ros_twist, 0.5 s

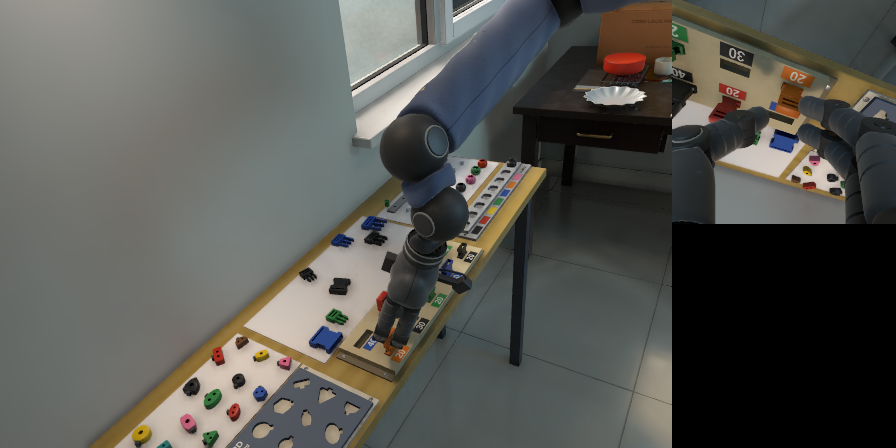R 646 -145 87, 38 -3 -93, -22 97 -12, 28, tips 0 -26 176, 15 23 177, -15 25 178. Base. Camera 304 387 691, 53 -66 -53, -83 -54 -16

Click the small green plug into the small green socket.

twist: {linear: {x: 0.202, y: -0.046, z: -0.017}, angular: {x: 0.25, y: 0.41, z: -0.73}}
gripper: {position: 0.028}
thumb: {thumb_x: 0.000, thumb_y: 0.000, thumb_z: 0.000}
index: {index_x: 0.000, index_y: 0.000, index_z: 0.000}
middle: {middle_x: 0.000, middle_y: 0.000, middle_z: 0.000}
cmd_vel: {linear: {x: 0.000, y: 0.000}, angular: {z: 0.000}}
